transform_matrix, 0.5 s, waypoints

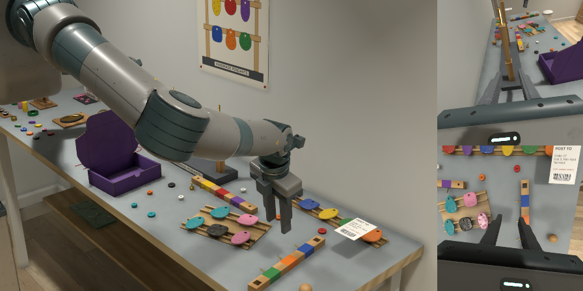R 475 -503 104, 23 18 -96, 6 -98 -17, 42. L 564 230 127, 10 -86 -50, -99 -12 0, 42. Base. Camera -295 -1435 826, 50 77 -40, 83 -55 -2
right matrix: 0.971 0.063 0.231 0.475 0.022 -0.984 0.177 -0.503 0.238 -0.167 -0.957 0.104; gripper: 0.042
left matrix: 0.060 -0.993 0.100 0.564 -0.497 -0.117 -0.860 0.230 0.866 0.002 -0.500 0.127; gripper: 0.042
base: 0.000 0.000 0.000

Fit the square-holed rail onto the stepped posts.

right matrix: 0.888 0.236 0.394 0.475 0.215 -0.972 0.098 -0.546 0.406 -0.002 -0.914 0.066
left matrix: 0.061 -0.993 0.100 0.564 -0.497 -0.117 -0.860 0.230 0.866 0.003 -0.500 0.127
